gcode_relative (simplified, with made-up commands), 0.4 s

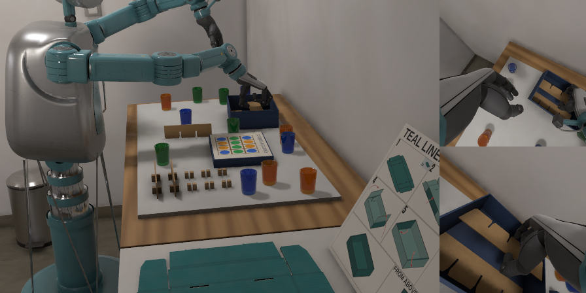R 686 -59 56, 0 0 -100, 99 -10 0, 24, tips 16 19 107, 16 73 108, 6 44 65. L 582 137 232, 0 -70 -72, -47 -63 62, 22, tips 15 -28 124, 21 -65 125, 4 -65 125. Base. Camera 317 -1926 613, 12 93 -34, 99 -14 -3

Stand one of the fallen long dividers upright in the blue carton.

T1 G91 G1 X0.0 Y-0.1 Z34.1 A0.0 B0.0 C0.0 S9.3
T2 G91 G1 X0.0 Y0.0 Z0.0 A0.0 B0.0 C0.0 S22.4
